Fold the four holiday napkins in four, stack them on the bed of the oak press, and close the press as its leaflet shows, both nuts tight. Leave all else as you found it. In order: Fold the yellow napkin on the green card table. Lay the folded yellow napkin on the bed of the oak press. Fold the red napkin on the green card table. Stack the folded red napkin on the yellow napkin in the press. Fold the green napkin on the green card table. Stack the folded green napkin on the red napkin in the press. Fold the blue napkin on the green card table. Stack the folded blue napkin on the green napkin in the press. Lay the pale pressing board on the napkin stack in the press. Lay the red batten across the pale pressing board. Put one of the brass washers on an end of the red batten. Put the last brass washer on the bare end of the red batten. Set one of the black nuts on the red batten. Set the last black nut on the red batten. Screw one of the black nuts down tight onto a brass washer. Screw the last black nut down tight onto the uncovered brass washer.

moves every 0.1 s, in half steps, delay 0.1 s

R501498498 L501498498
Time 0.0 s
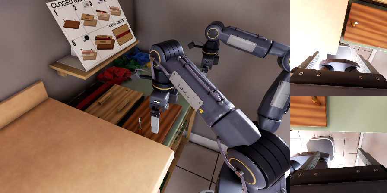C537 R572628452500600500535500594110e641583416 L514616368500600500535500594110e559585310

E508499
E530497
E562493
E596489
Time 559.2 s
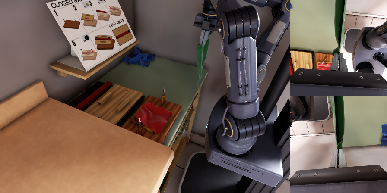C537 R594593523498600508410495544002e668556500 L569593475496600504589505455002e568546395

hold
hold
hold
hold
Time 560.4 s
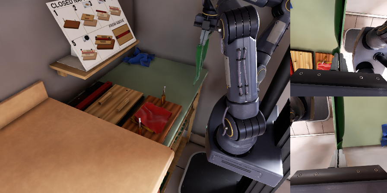C537 R594593523498600508410495544002e668556500 L569593475496600504589505455002e568546395

hold
hold
hold
hold
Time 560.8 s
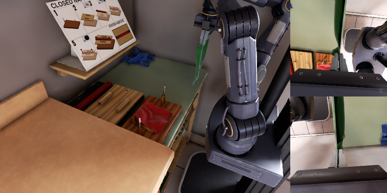C537 R594593523498600508410495544002e668556500 L569593475496600504589505455002e568546395

hold
hold
hold
hold
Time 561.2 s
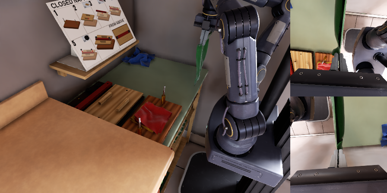C537 R594593523498600508410495544002e668556500 L569593475496600504589505455002e568546395

hold
hold
hold
hold
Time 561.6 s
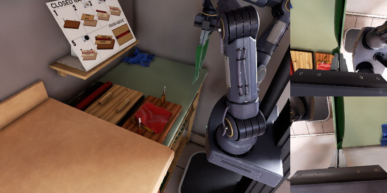C537 R594593523498600508410495544002e668556500 L569593475496600504589505455002e568546395

hold
hold
hold
hold
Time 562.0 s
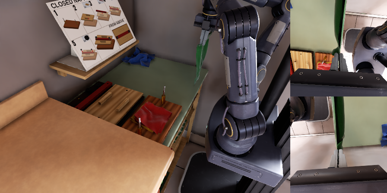C537 R594593523498600508410495544002e668556500 L569593475496600504589505455002e568546395

hold
hold
hold
hold
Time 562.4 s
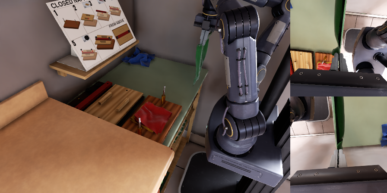C537 R594593523498600508410495544002e668556500 L569593475496600504589505455002e568546395

hold
hold
Re497492490
Re496486478
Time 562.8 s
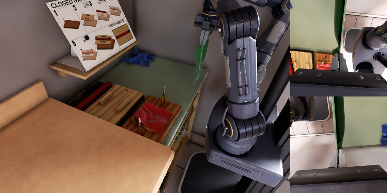C537 R594593523498600508410495544002e668556500 L569593475496600504589505455002e568546395

Re494484472
Re494486472
Re493486475
Re494486476
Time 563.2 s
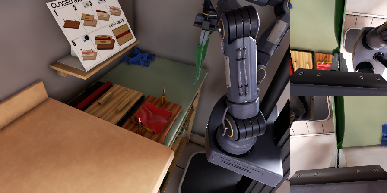C537 R594593523498600508410495544002e667554495 L569593475496600504589505455002e568546395

Re493488478
hold
hold
hold
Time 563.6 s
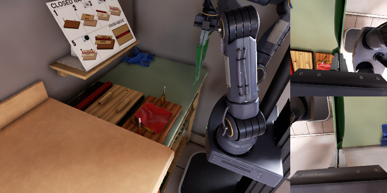C537 R594593523498600508410495544002e666552491 L569593475496600504589505455002e568546395

hold
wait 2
R519514493504502495500 L513514480494500499500
R538528481504502492500 L530528470493498498500
R547534476504502492500 L540534464490498497500
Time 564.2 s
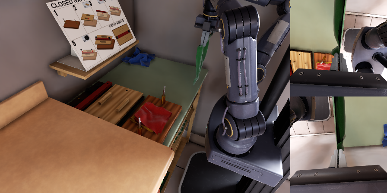C537 R596595522500600508410496544002e667552491 L571595473497600503589504455002e568546394

R546538477501502492500 L539538465490498497500
R533552487 L525552473493500498500
R521566494 L511568481
R513574497 L503578485
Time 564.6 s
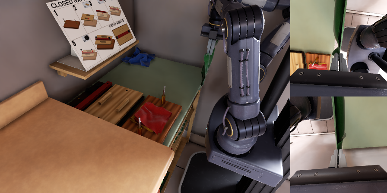C537 R604605518503600507410500544002e675556490 L579605469500600500590500456002e569545391

R512576499 L503578485
R513576500 L503578485
R510572503 L499574486
R484558515503498498500 L473560498496502501500
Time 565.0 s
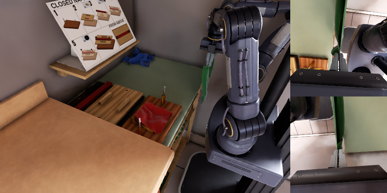C537 R606621517503600507410500544002e678557489 L580620468500600500590500456002e569545392

R455540527504496495500 L447542510494504499500
R440532534502496493500 L431536518493506498500
R441528535504494495500 L431534518493508498500
R446526534502494496500 L437530516494508499500
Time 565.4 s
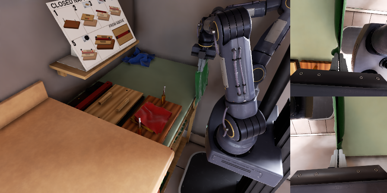C537 R596629521506600506409503542002e666551490 L571629473502600499588498453002e565547397

R452526532503494498500 L440528514496506501500
R453524531503494498500 L441526512496506501500
R455522530503494498500 L443526511496508501500
R455524530502492496500 L443526511496508501500
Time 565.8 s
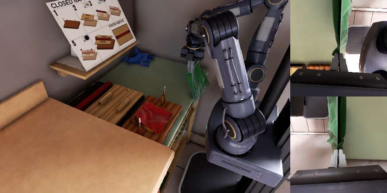C537 R585634527507600505407505537002e647546491 L560634478504600498586496448002e559552404

R453526531503492498500 L443528511496508501500
R450530534503494498500 L440532514496508501500
R450532534503494498500 L437536513496508501500
R447536536503492498500 L434538516496510501500
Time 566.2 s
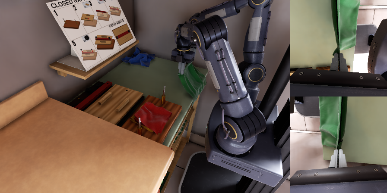C537 R574640532508600504405506532002e630545491 L549640483504600498582495443002e554557409

R448536538503490498500 L435538515496510501500
R448536538503492498500 L434538513496510501500
R450536536503492498500 L434540513496510501500
R451536535503492498500 L434540513496508501500
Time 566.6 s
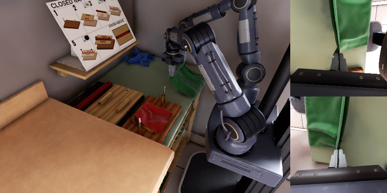C537 R562647538509600504403508525002e613549495 L537647489506600498578494438002e548564416

R454536535505492496500 L439540512496508501500
R456536534505492496500 L440540511496510501500
R456538534503492498500 L441540508494510502500
R457538536503492498500e438544518 L439540509494510502500
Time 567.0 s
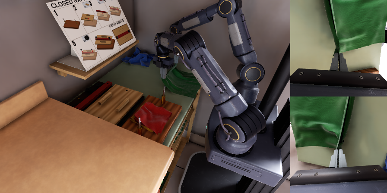C537 R551655544510599504402509519002e600555499 L527655495507600497574493433002e542574422

R459536535503492498500 L441538508496508501500
R463532534505494496500 L445534507496506501500
R468528530 L451530502
R472526529 L456530501
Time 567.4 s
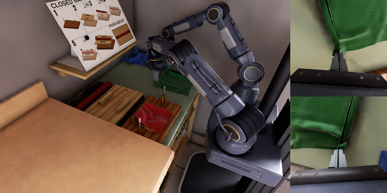C537 R542662549511599503401510513002e589564503 L517662500508600497570492429002e538585428

R474526528 L454530500
R474526528 L453528501
R475524527 L456526501
R487516523 L468518494
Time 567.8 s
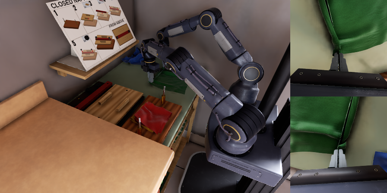C537 R534667552511599503401510513002e583572506 L509667503508600497570492429002e537595433

hold
L489502483
hold
L489504483495500504500
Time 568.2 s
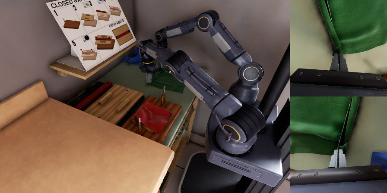C537 R532669553511599503401510513002e581575507 L508668504508600497570492429002e537599436

hold
hold
R508502514504502499512 L489504483495500504512
R508504517504502499521 L490504480496500501521
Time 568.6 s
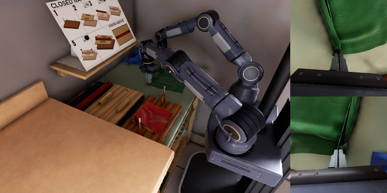C537 R532669553511599503401510513002e581575507 L507669504508600497570493429002e537599436

R508504517 L488504481
R509502515
hold
R500498497502500499500 L502500496
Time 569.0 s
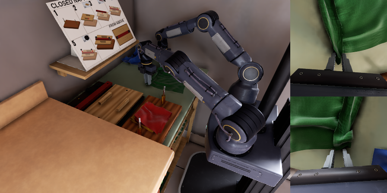C537 R533669556511599504402510514023e581575508 L506669502508600496571492430023e536599435

hold
R500498497500500500509 L502500496500500500508
R498500497
R498500497500500500508 L500498497500500500509
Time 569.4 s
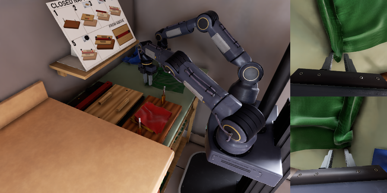C537 R533669556511599504402511514032e580576508 L506670502507600495571491430031e537600435

L499500498
R502494499 L500496500
R502474499 L500474497
R502452499 L501452494
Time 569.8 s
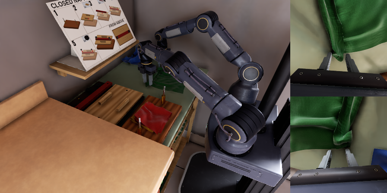C537 R533669556512599504402511514040e580576508 L505669502508600495570491430040e537600436

R502440499 L501440494
R503442500 L501444494
R500462500 L502464496
R500484497 L502484496
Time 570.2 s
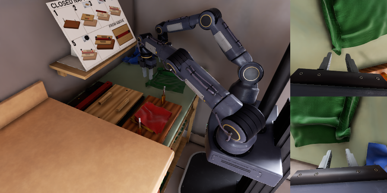C537 R533658556511599504402511514040e583572507 L505658502507600495571491430040e538597435

hold
hold
hold
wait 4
R518496491502512503500 L520496490502486503500
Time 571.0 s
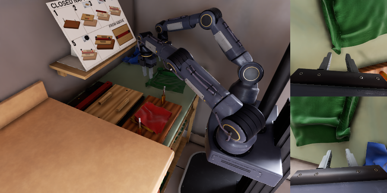C537 R533657556511599504402511514040e583572506 L505657502507600495570491430040e538596435

R535492486505522506500 L539492482502474506500
R545488483506526508500 L548488478503468508500
R543490484505526506503e528464478 L551490481502468506503
R542492485505526506500 L547492482502468506500
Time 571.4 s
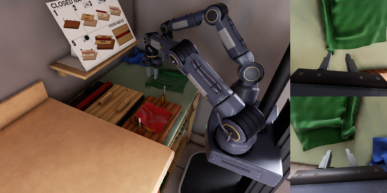C537 R540656554508599506404506529040e588566504 L513656499504600498582496443040e539585429

R541490484505528506500 L547492479502466506500
R545490483503528508500 L548490478502466506500
R542490483503526508500 L547490479502468506504
R543490484506526508500 L548492480501468507500
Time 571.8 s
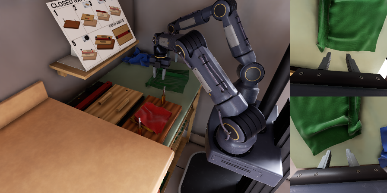C537 R549655551504600508412500547043e595558500 L523654495500600500594500465044e544574424

R542492483505526506500 L545494480502468506500
R545498486501530504500 L547498482502466503500
R547506486497534502500 L549506482501464502500
R546510485494534502500 L553510484501462502500
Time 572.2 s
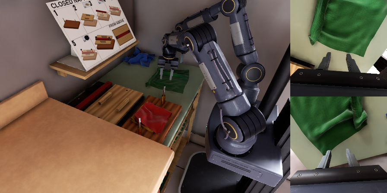C537 R558654548502600509424495565043e603553497 L533654491496600500599504489044e550566420

R548510483494532502500 L552510482503462500500
R546508485495532504500 L551510481503464500500
R546508485495534504500 L551510481503462500500
R548510483494536502500e515492493 L552510482501462502500
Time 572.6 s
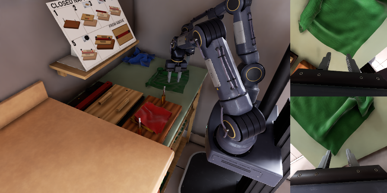C537 R567656545501600505442497581043e608551496 L543657488495600501599505516044e557561419

R545510486496532501500 L546510485501466502500
R528506491497520500500 L530506490500478500500
L512502496502492499500
R500498497500500500500 L500498497
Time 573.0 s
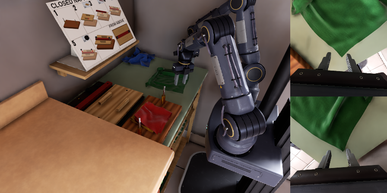C537 R575658543501600502458499591043e611549495 L551658486494600500593505536044e563558419

hold
R500500497500498500500 L503502498500500500500
R494520499504486495500 L506520501500496497500
R488538501505474491500 L510540503499490496500
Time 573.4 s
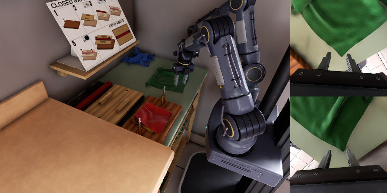C537 R574659543501600502457499590043e611549495 L552659486495600501593504536044e563558419

R485548504506468488500 L511550501499488493500
R487546503506470488500 L511548501499490493500
R492534499504480492500 L507534499
R497518500 L504518499
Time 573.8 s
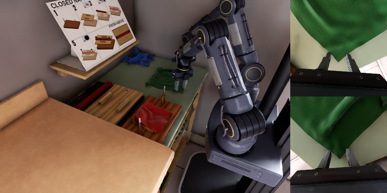C537 R571669544509599507438500579043e602554497 L553669487500600500590500543044e562563424

R502510499 L503510498500500500500
R500510497 L500510497
R500506497
L500502497
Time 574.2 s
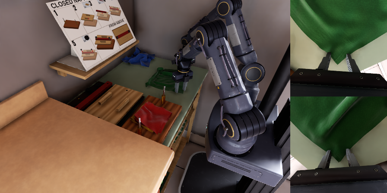C537 R571671544509599507437500578043e599555498 L554672487500600500590500543044e561564426

hold
hold
R500502497502500499495 L500502497500500500494
hold
hold
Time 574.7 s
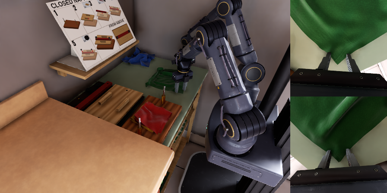C537 R571671544509599508437500578043e599556498 L554672487500600500590500543044e561564426

hold
hold
hold
R500502497500500500494 L500502497500500500494
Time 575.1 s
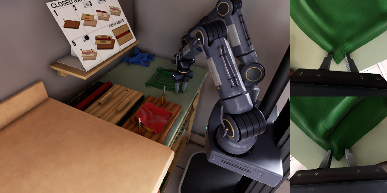C537 R571671544509599508437500578038e599556498 L554672487500600500590500543038e561564426

hold
hold
R502502499501500502494 L500502497500500500494
hold
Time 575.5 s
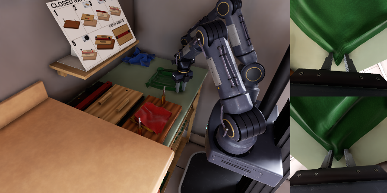C537 R571671544509599508437500578027e599556498 L554672487500600500590500543027e561564426

R503502498500500500500
hold
R502502499500500500495 L500502497500500500495
hold
hold
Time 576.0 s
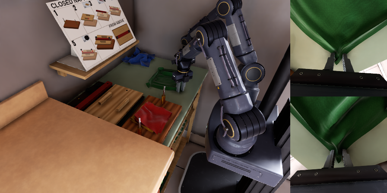C537 R571671544509599507437500578022e599555498 L554672487500600500590500543022e561564426

hold
R502502499502502499494 L500502497500500500494
hold
R502502499500500500500
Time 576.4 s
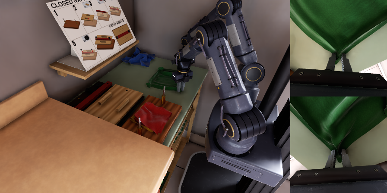C537 R571671544509599507438500578016e599556498 L554672487500600501590500543016e561564426

hold
R502502499500500500494 L502502496498500501494
hold
L499502496
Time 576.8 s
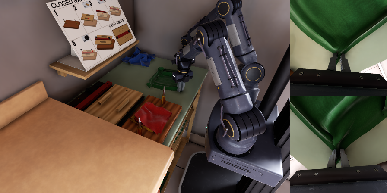C537 R571671544509599507437500578010e599556498 L554672487500600500590500543011e561564426

hold
R502502499502500499497 L499502496499500498497
L501502494500500500497
hold
hold
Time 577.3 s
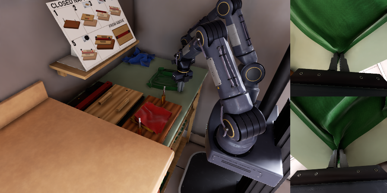C537 R571671544509599507437500578006e599556498 L554672487500600501590500543006e561564426

R503502500
R503502500501500502495 L499502496497500500495
hold
hold
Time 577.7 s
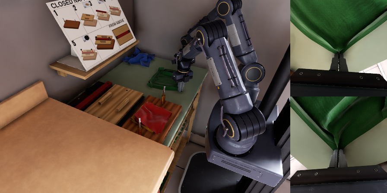C537 R571671544509599507437500578002e599555498 L554672487500600501590500543002e561564426

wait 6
L499500493
hold
hold
R500478497503498500500 L497478492498504501500
R499456493502496503500 L494456492500510503500
